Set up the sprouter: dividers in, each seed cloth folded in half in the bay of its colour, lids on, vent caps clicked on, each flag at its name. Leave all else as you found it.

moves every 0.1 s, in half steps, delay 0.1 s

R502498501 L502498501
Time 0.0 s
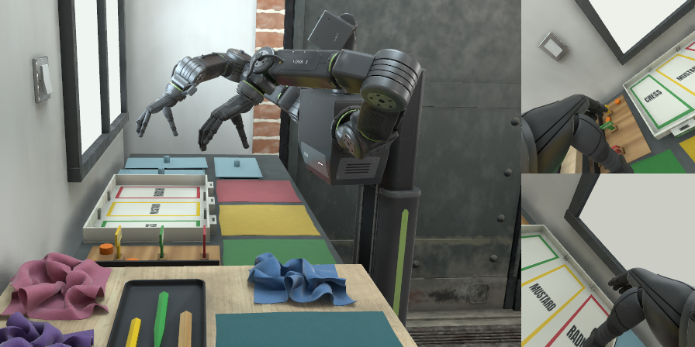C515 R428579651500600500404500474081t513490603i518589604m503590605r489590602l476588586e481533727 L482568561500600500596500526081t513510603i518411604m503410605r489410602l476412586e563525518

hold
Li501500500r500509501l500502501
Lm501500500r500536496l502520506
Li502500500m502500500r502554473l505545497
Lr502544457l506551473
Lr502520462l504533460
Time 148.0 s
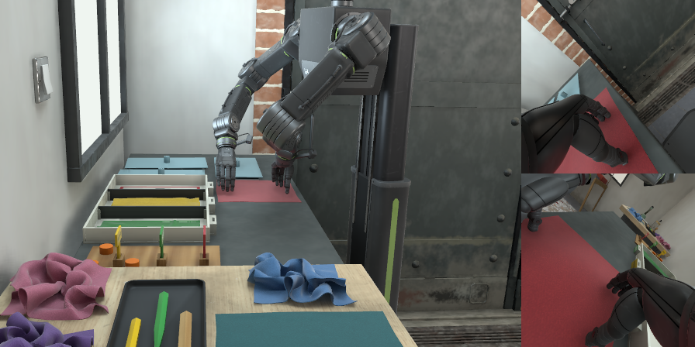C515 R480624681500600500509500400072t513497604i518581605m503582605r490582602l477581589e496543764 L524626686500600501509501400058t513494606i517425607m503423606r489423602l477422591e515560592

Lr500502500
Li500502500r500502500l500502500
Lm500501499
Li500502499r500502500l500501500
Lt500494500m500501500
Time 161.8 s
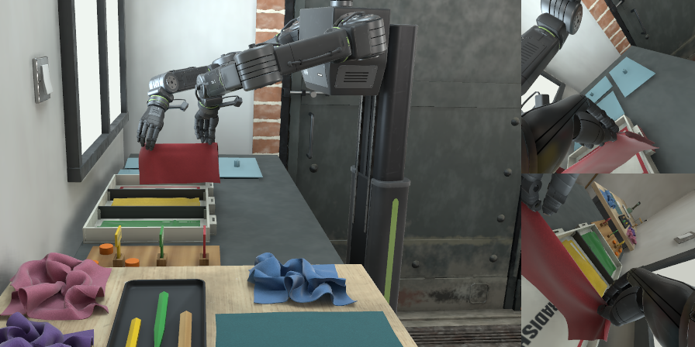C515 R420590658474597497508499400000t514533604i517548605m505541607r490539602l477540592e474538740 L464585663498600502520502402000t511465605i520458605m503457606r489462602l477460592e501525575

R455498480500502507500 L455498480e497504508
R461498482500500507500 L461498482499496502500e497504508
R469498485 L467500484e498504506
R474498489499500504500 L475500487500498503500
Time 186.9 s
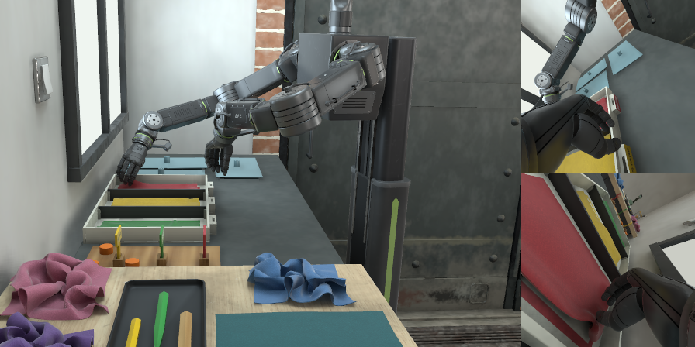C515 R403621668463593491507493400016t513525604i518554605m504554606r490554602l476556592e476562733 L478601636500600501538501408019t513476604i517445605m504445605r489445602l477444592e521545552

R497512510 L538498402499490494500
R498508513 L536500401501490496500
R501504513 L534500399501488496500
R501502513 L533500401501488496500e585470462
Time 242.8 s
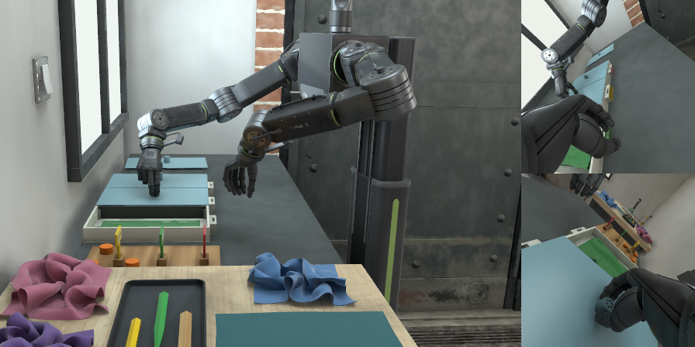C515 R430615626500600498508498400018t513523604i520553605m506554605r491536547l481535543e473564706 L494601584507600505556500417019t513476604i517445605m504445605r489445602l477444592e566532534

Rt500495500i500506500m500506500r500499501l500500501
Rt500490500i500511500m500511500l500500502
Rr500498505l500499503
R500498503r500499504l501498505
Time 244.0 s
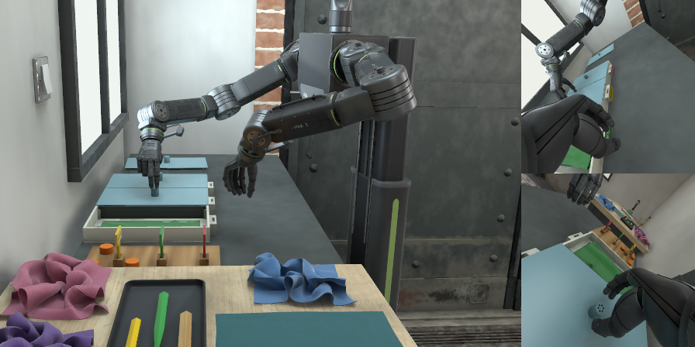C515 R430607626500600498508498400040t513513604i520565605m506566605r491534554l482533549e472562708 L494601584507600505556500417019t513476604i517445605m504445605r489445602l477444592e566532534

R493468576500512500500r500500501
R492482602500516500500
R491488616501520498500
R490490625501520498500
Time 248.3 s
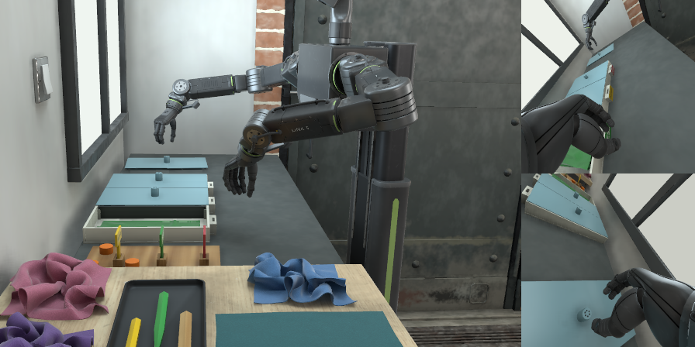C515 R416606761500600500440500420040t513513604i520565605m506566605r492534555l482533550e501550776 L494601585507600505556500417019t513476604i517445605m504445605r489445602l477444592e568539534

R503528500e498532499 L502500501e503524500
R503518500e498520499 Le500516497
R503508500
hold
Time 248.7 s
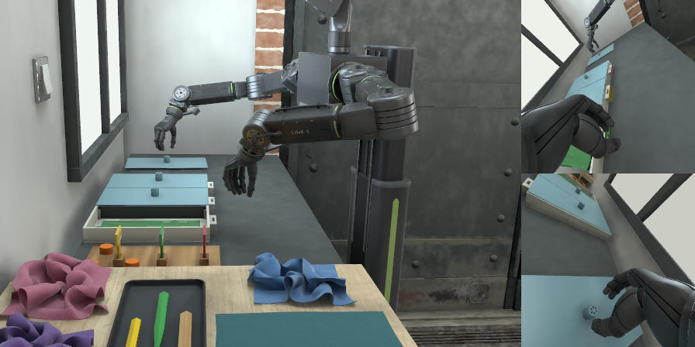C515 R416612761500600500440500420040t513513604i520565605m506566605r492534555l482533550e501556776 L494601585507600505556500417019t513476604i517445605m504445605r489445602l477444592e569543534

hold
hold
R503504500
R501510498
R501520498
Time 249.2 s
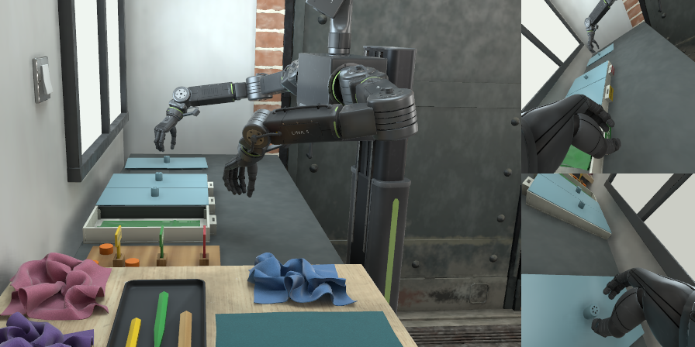C515 R416613761500600500440500420040t513513604i520565605m506566605r492534555l482533550e501556776 L494601585507600505556500417019t513476604i517445605m504445605r489445602l477444592e569543534

R503526500
R503530500
R503530500
R504530498
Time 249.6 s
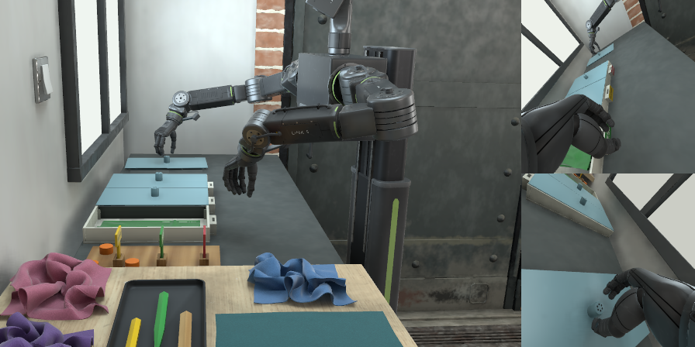C515 R416617761500600500440500420040t513513604i520565605m506566605r492534555l482533550e500558775 L494601585507600505556500417019t513476604i517445605m504445605r489445602l477444592e569543534

R503528500
R503524500
R503518500
hold
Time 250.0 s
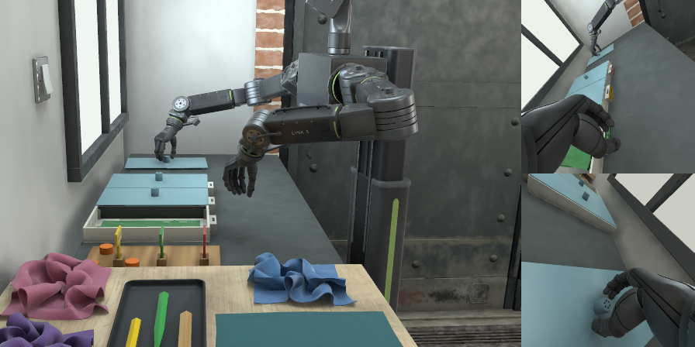C515 R416622761500600500440500420040t513513604i520565605m506566605r492534555l482533550e500561774 L494601585507600505556500417019t513476604i517445605m504445605r489445602l477444592e569543534

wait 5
R501498498
hold
hold
Rt500506500i500495500m500494500
Rt500511500i500489500m500489500
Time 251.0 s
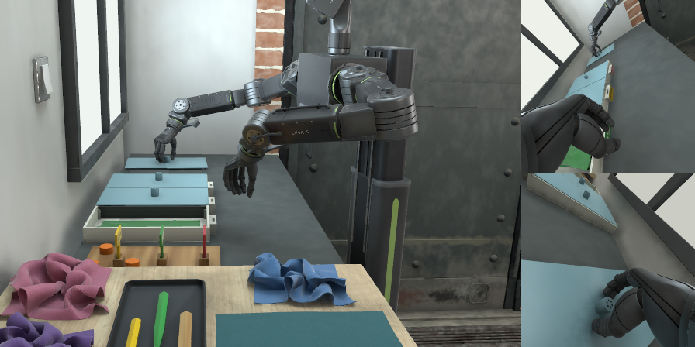C515 R416623761500600500440500420040t513513604i520565605m506566605r492534555l482533550e500561774 L494601585507600505556500417019t513476604i517445605m504445605r489445602l477444592e569543534

Rt500512500i500489500m500488500
Rt500503499i500498500m500498499
Rt501516495i499493498m499492497r500500498l500500499
Rt500503500i500496500m500497500r500499500l500499500
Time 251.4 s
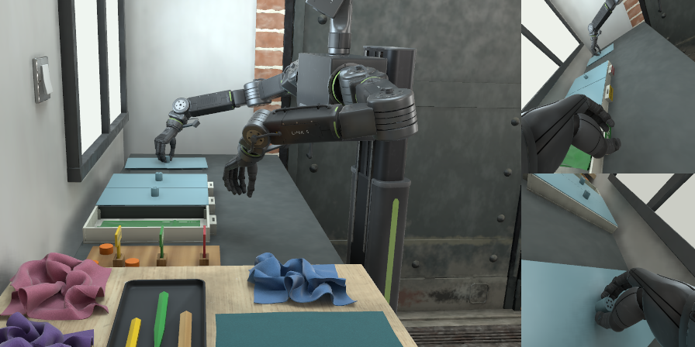C515 R416623761500600500440500420020t513523604i520556605m506556605r492534555l482533550e500561774 L494601585507600505556500417019t513476604i517445605m504445605r489445602l477444592e569543534

Rt500496501i501497501r500500501
Rt501508498i500497499m500496498r500501500
R503500500t503526489i498490496m499489494r500500498l500500498
Rt504535482i497485493m499485491l501500498
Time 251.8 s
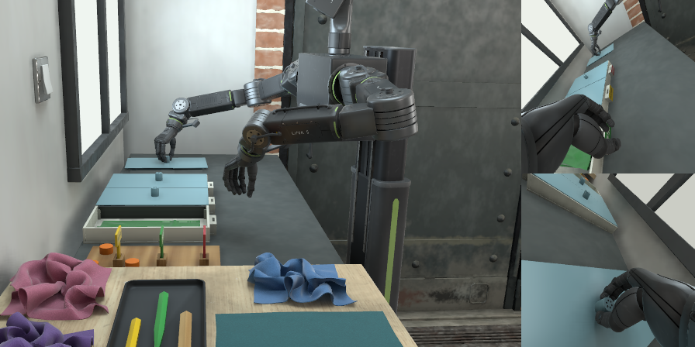C515 R416623760500600500440500420016t513525604i520553605m505553605r492534555l482532550e499561774 L494601585507600505556500417019t513476604i517445605m504445605r489445602l477444592e569543534

Rt504531484m499485493r500500498
Rt505533483i498483493m499482492r500500498l501501498
Rt504532483r500500498l501500498
Rt504530485i498484494m502485493r500500498l500500498
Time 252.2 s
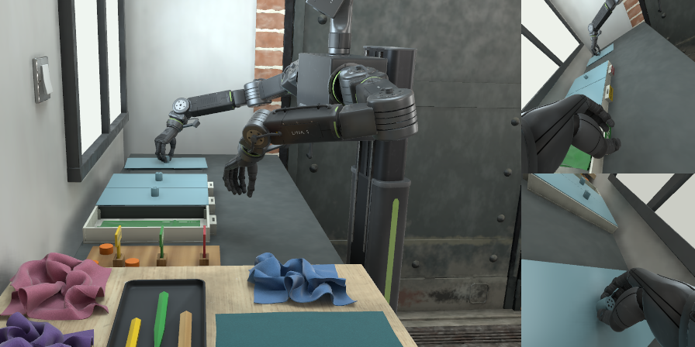C515 R417623761500600500440500420011t513528603i520553604m500550604r492534552l483533547e500561774 L494601585507600505556500417019t513476604i517445605m504445605r489445602l477444592e569543534

Rt503526488i498487495m505491495r500500498l500500498
Rt502522491i498488496m505493496r500500498l500500498
Rt499516494i498490497m503494497r500500498
R503494500t496511496i498492498m501496498r500500498l500501498
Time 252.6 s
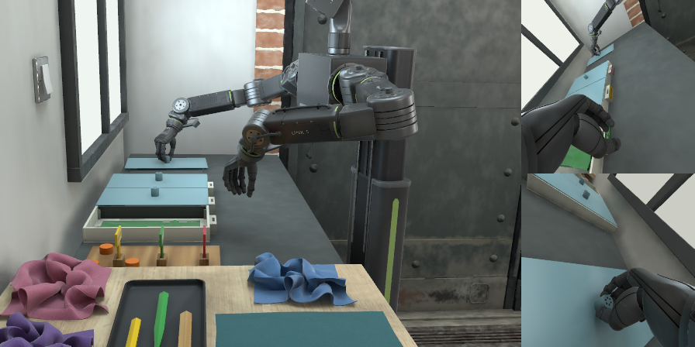C515 R416623761500600500440500420012t516528603i521555605m504551604r492534550l482533545e500561774 L494601585507600505556500417019t513476604i517445605m504445605r489445602l477444592e569543534

R503490500r500501498
R503484500i498490497m501496499
R503480500t497512496i498489496m501495498l500501499
R503482500t498509497i498491497m501496498r500501499
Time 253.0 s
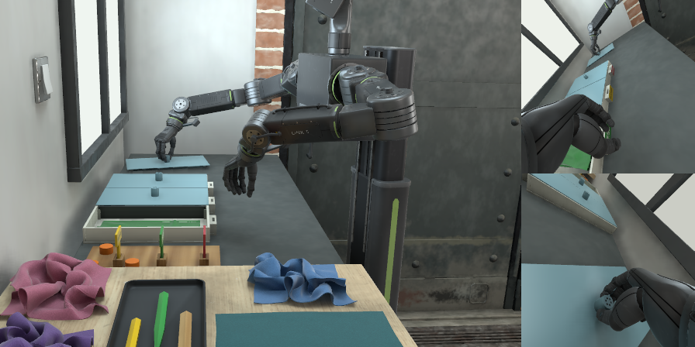C515 R416622761500600500440500420013t513528603i521554605m505552605r492534548l482534543e500561774 L494601585507600505556500417019t513476604i517445605m504445605r489445602l477444592e569543534

R503484500t499510497m500495498
Rt501512496l500501500
Rt502513496m500494498r499501500
R501494498t503513496
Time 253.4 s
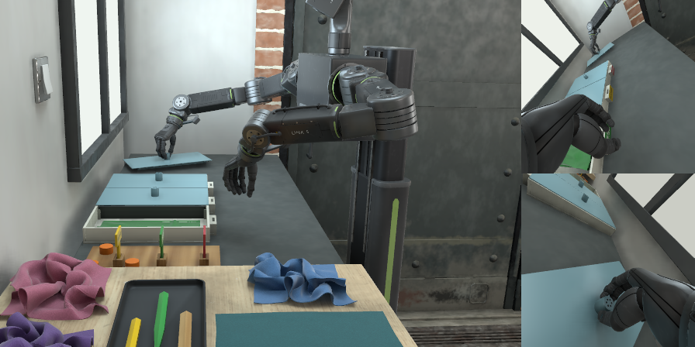C515 R416620761500600500440500420014t510527604i521553605m505552605r492535547l482535543e500560775 L494601585507600505556500417019t513476604i517445605m504445605r489445602l477444592e569543534

Rt503516495i498491497m500493497
Rt503518493i498489496m500492496
Rt503519492i497488496m500491496
R503498500t503519493
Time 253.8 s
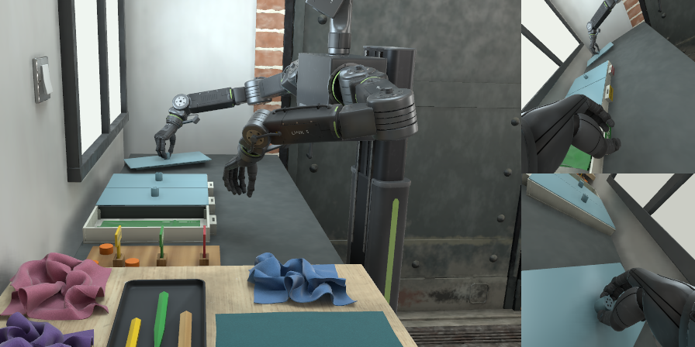C515 R416619760500600500440500420013t511527604i521553605m505552605r491536547l482535543e500560775 L494601585507600505556500417019t513476604i517445605m504445605r489445602l477444592e569543534

hold
Ri498488496
hold
Rt503517493i498489496m500492496
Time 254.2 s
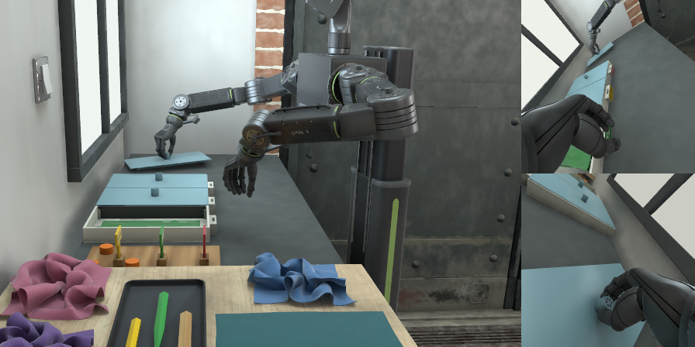C515 R416619760500600500440500420013t511527604i520554605m505552605r491536547l482535543e500560775 L494601585507600505556500417019t513476604i517445605m504445605r489445602l477444592e569543534

Rt503516494
Rm500493497
Rt503516494 B501504500
Rt503517494m500492497 B503517500
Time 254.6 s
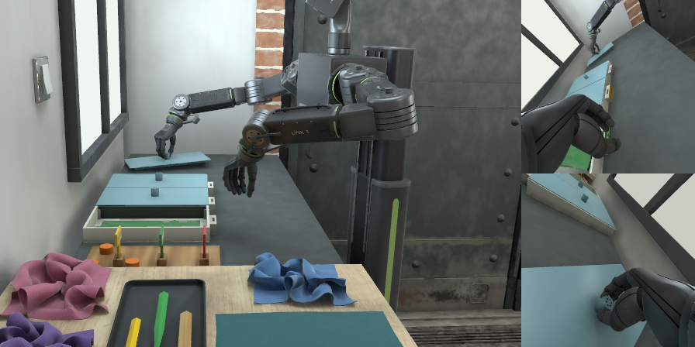C515 R416620760500600500440500420013t512527604i520554605m505552605r491536547l482535543e500560775 L494601585507600505556500417019t513476604i517445605m504445605r489445602l477444592e569543534

B505532500
B506540501
B506537501
B504524500
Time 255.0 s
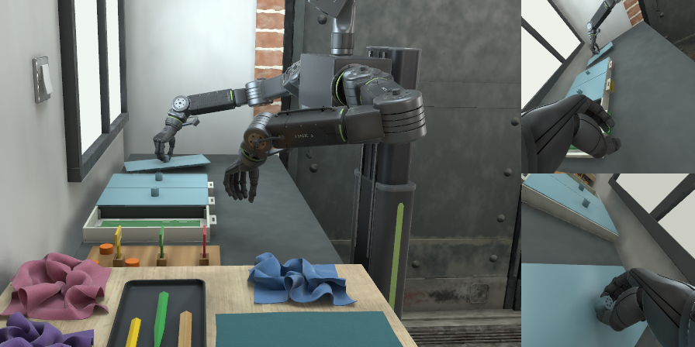C515 R418619747500600500440500420013t513527604i520554605m505552605r491536547l482535543e501560764 L496601571507600505556500417019t513476604i517445605m504445605r489445602l477444592e571543523

hold
hold
hold
Rt502516495m500494497
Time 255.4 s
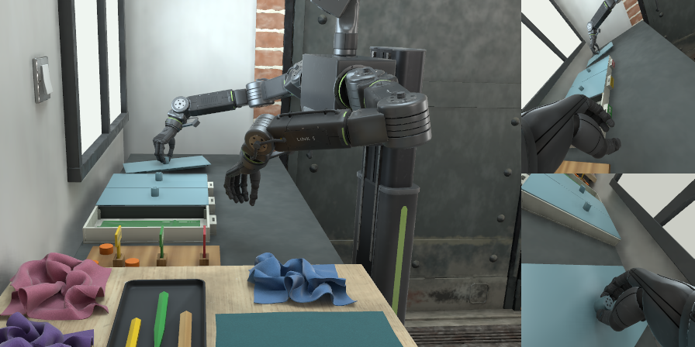C515 R418620744500600500440500420013t513527604i520554605m505552605r491536547l482535543e502560758 L496601569507600505556500417019t513476604i517445605m504445605r489445602l477444592e571543516

hold
hold
Rt502515494i498490497
hold
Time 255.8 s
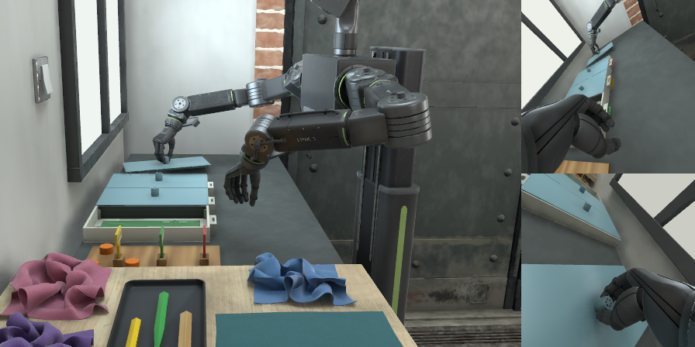C515 R418619743500600500440500420014t513527604i520554605m505552605r491536547l482535543e502560758 L496601568507600505556500417019t513476604i517445605m504445605r489445602l477444592e571543517

Rt501514495m500495497
Rt501516495m500494497
Rt501517494i498488496m500493497
Rt501518493m500492496
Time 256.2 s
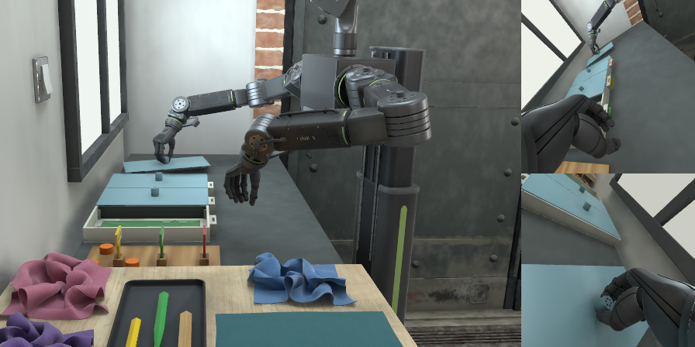C515 R418620743500600500440500420014t513527604i520554605m505552605r491536547l482535543e502560758 L496601568507600505556500417019t513476604i517445605m504445605r489445602l477444592e571543517

hold
R503498500
R503500500500504503500t501517494
R503502500500506503500
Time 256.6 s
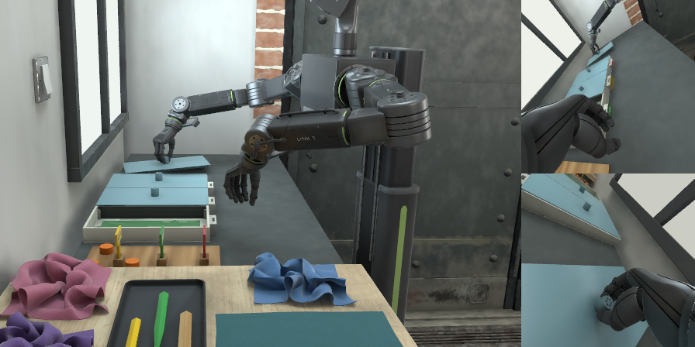C515 R418620743500600500440500420013t513527604i520554605m505552605r491536547l482535543e502560758 L496601568507600505556500417019t513476604i517445605m504445605r489445602l477444592e571543517

R503504500499508504500
R503506500499508504500
R503508500499510504500t501516494m500493497
R503508500501510506500
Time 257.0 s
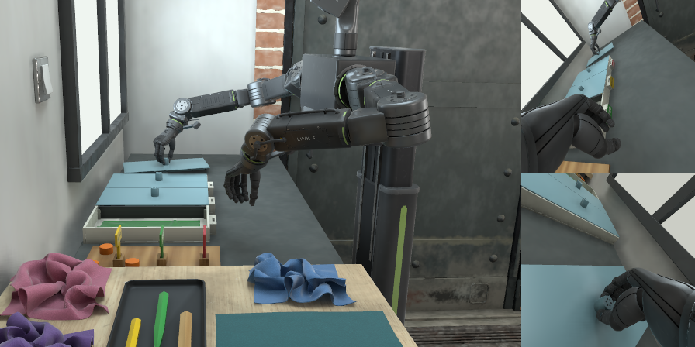C515 R418621744498600500437498423013t513527604i520554605m505552605r491536547l482535543e503560759 L496601568507600505556500417019t513476604i517445605m504445605r489445602l477444592e571543517

R501506498501508506500t501515494i499489496
R502504501499506504500
R502502501500504503500
R503500500t502517494
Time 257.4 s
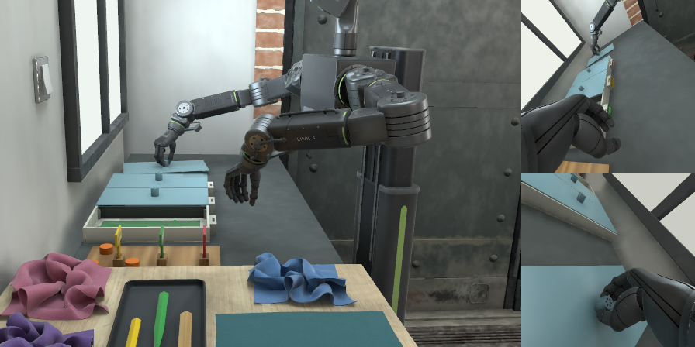C515 R418622744495600500433497426013t512527603i521553605m505552605r491536547l482535543e505559760 L496601568507600505556500417019t513476604i517445605m504445605r489445602l477444592e571543517

R503498500500502500500i497489496
Rt502518493
Rm500492496
hold
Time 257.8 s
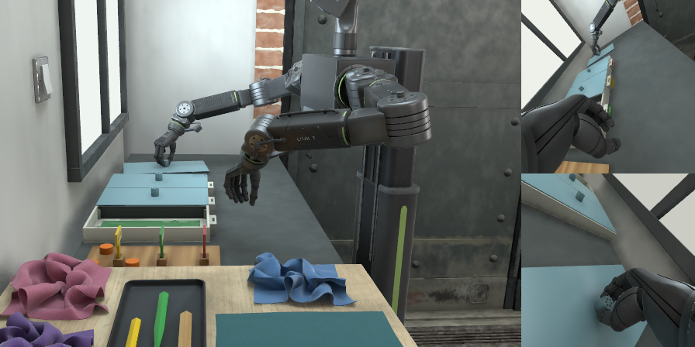C515 R418623744495600500432497426013t512527603i520554605m505552605r491536547l482535543e505559760 L496601568507600505556500417019t513476604i517445605m504445605r489445602l477444592e571543517

hold
R501498498t501510497i499494498m500496498
Rt500499500i500499500m500500501
Ri500501500m500501500
R503498500t500498500i500501500m500502500
Rt500499500i500502500m500503500
Rt500498500i500503500m500503500
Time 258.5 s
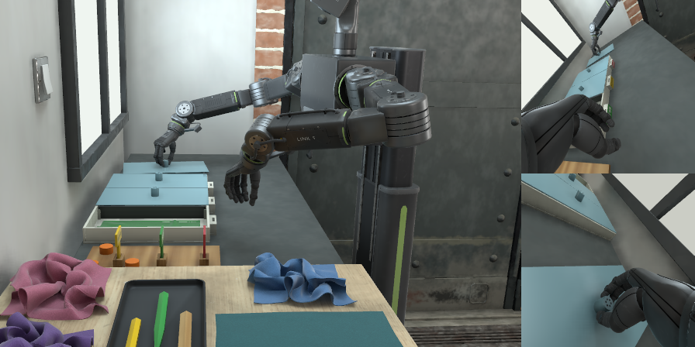C515 R418623744495600500432497427019t512524604i520556605m505555605r491536547l482535543e505559760 L496601568507600505556500417019t513476604i517445605m504445605r489445602l477444592e571543517

Rt500495500i500505500m500506500r500500501l500498502
Rr500498505l500499502
Rt501496501i500501500r500499504l501498504
hold
Rr500500502l500500501
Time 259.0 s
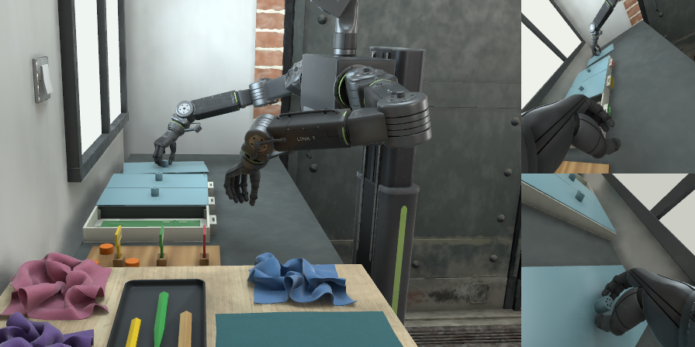C515 R418623744495600500432497427028t512519604i520560605m505560605r491534551l482533546e505559760 L496601568507600505556500417019t513476604i517445605m504445605r489445602l477444592e571543517

Rl500500501
Ri500501500r500500502l500500501
hold
Rr500500502l500500501
Rl500500501
Rt500503500i500498500m500498500r500499502l501500502
R501498498501498498500t500505499r500500501
R502498497501496496500t501515496i499493499m500493498r500500499l501500500
R501500496500494493500t500502500i500499500m500499500r501500500l500500501
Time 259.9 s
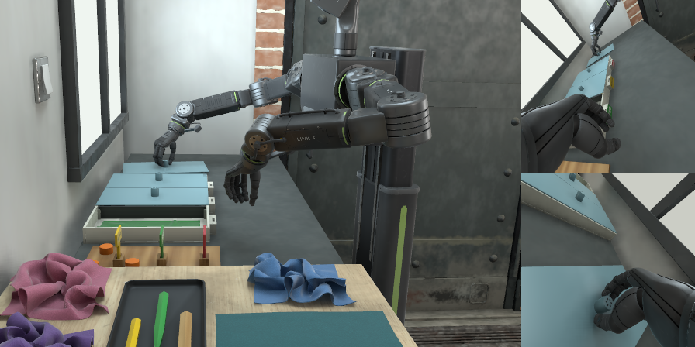C515 R418623744495600500432497426025t513521605i520559605m505559605r491534556l482533550e505559760 L496601568507600505556500417019t513476604i517445605m504445605r489445602l477444592e571543517

R501500496499494492500t501509498i499496499m500496499r500500499l500500499
Rt500494501i500501500m501502501r500500501l500500501
Rt500494501i500501501
Rt500493501
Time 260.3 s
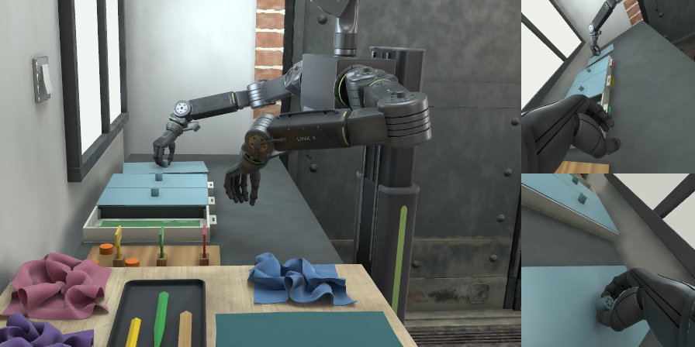C515 R418623743499600500435499424017t513526604i519556605m505555604r492534555l482533549e503561758 L496601568507600505556500417019t513476604i517445605m504445605r489445602l477444592e571543517

Rt500497500
Rt500501500
hold
Rt500505500i500494499m500495500
Rt500505500
hold
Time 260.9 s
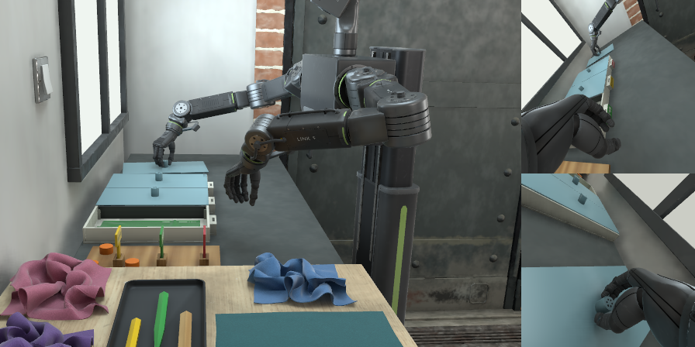C515 R418623743500600500435500424022t513522604i520556606m506556605r492534556l482533550e503561758 L496601568507600505556500417019t513476604i517445605m504445605r489445602l477444592e571543517

Rt501509497i499496498m499497498r500500499l500500499
Rt502523491i498489496m499490495r500500497l500500498
Rt504531485i498484494m499486493
Rt504530485i498484494m499486493l501500498
Rr500500498l501501498
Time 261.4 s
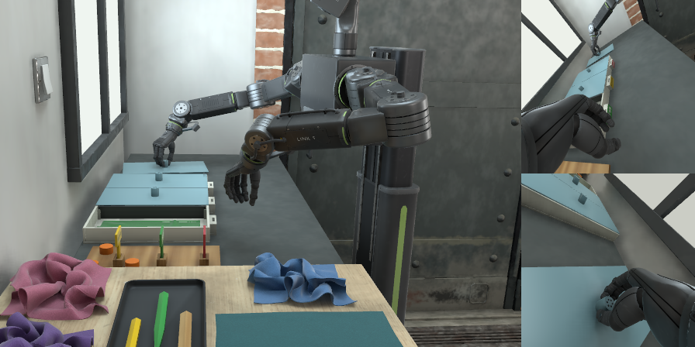C515 R418623743500600500435500424014t513527604i520553605m505553605r492534553l482533548e503561758 L496601568507600505556500417019t513476604i517445605m504445605r489445602l477444592e571543517

Rt503528486i497485494r500500498
Rt502525488i498486495m500487494r500500498l500500498
Rt501518493i498490497m501491496r500500498l500500498
Rt501513495i499492497m501493497r500500498
R503496500t500511497i499493498m501495498r500500498l500500498
R503494500t500510497r500501498
R503490500t501513496l500501498
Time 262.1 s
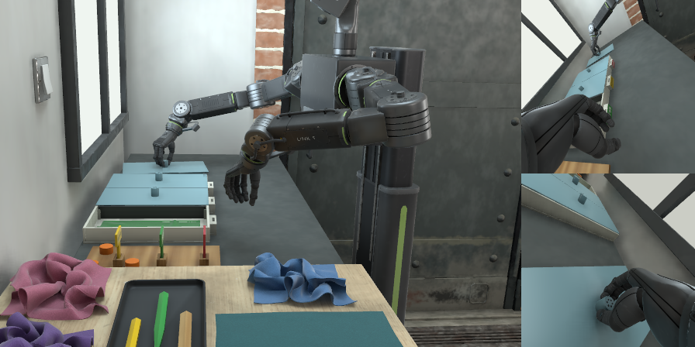C515 R418623743500600500435499424014t513526604i520553605m505553604r492534550l482534545e503561758 L496601568507600505556500417019t513476604i517445605m504445605r489445602l477444592e571543517

R503484500t501514495m500494498r500501499
R503482500t502516494i498493497r500501499
R503482500t502516494i498492497m499493497
R503484500t502519494i498489497m499490496
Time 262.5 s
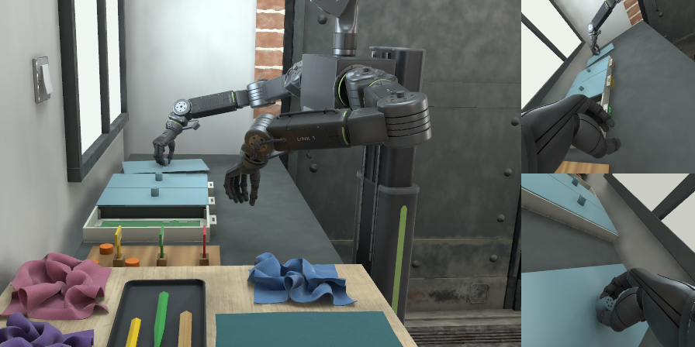C515 R418621743500600500435500424014t512526604i520553605m506554605r492535548l482535543e503560758 L496601568507600505556500417019t513476604i517445605m504445605r489445602l477444592e571543517

Rt503523491i498486496m499487495r499501499
Rt503526488i498484494m499486493
Rt503525489i498486495m499487494
Rt503522491i498488495m500489495
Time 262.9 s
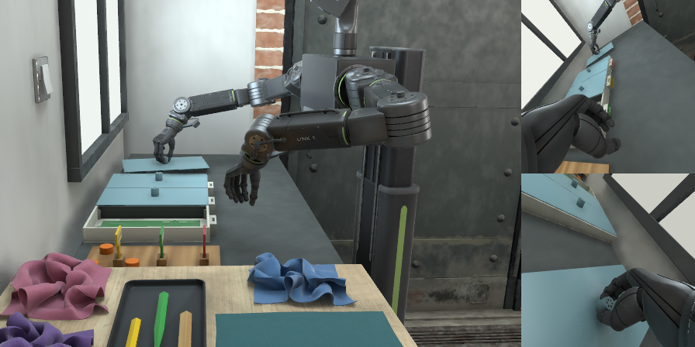C515 R418620743500600500435500424013t512527604i520552605m505553605r491536547l482535543e503559759 L496601568507600505556500417019t513476604i517445605m504445605r489445602l477444592e571543517

Rt503519493i498489496m501491496
Rt503517494i498491497m501492497
R502494497t502514496i498492498m500494498
R502492494500502500500t502512496i498493498
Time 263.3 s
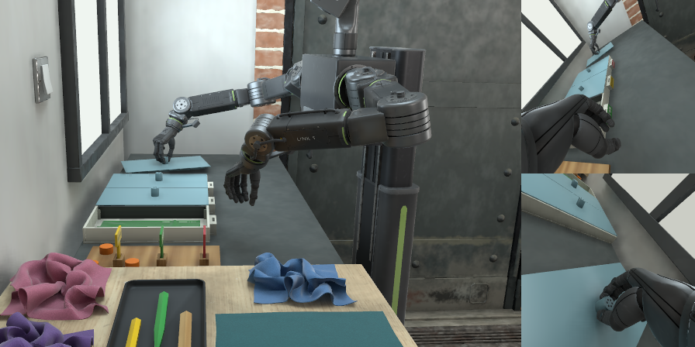C515 R418620743500600500435500424013t512527604i521552605m505553605r491536547l482535543e503559759 L496601568507600505556500417019t513476604i517445605m504445605r489445602l477444592e571543517

R504486491t502511497i498493498m500495498
R505482486497504500500t502509497i499494498m500496498
R505478482497504500500
R506474477496506499500
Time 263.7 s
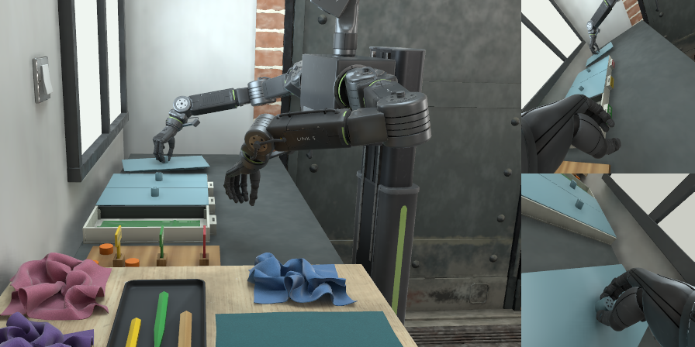C515 R418618742500600499434499425015t513526604i520553605m505553605r491536547l482535543e504558759 L496601568507600505556500417019t513476604i517445605m504445605r489445602l477444592e571543517

R507470473494506501500t502513496i498492497m500494498
R507466466494508501500t502517495i498491497m500493498
R507468459t502518494i498490497m500492497
R509470450497506500500
